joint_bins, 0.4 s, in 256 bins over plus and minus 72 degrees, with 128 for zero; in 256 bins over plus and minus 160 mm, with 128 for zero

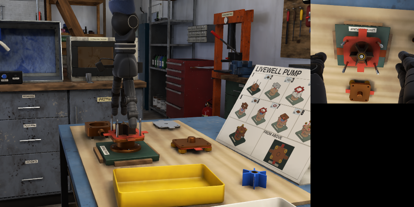R joints 113 19 -107 124 -70 12 116, 567 23 129, 0 0 -100, 20 98 0, 152, tips 0 -92 177, 15 90 178, -15 91 178. Torso joints 656. Base. Camera 152 -927 331, 47 87 -16, 88 -47 1

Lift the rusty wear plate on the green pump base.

122 127 124 127 130 120 127 255 128 128 128 128 128 128 128 128 128 128 128 128 128
